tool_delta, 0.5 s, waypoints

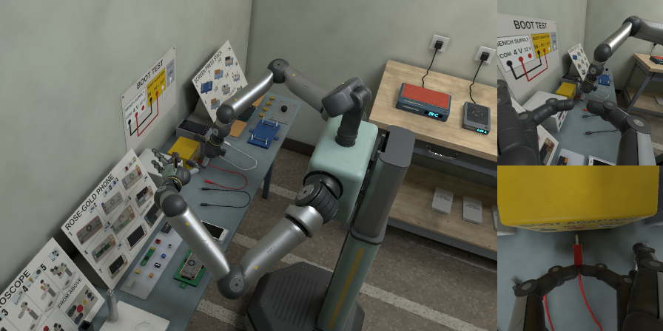R -56 1440 1537, -24 96 11, 34 -2 94, 0, tips 0 -11 129, 23 84 142, 0 6 131, -23 85 142. L -121 1133 1220, 13 21 97, 99 2 -13, 16, tips 0 18 129, 23 -102 129, 0 -16 131, -23 -102 129. Base. Camera 1473, 6 68 73, 100 -9 0

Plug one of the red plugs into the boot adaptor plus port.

R513500503501497499500t500504498i500499500m500494496r500500500 L500500500500500500499t500500500i500499500m500500500r500499500 B500500500
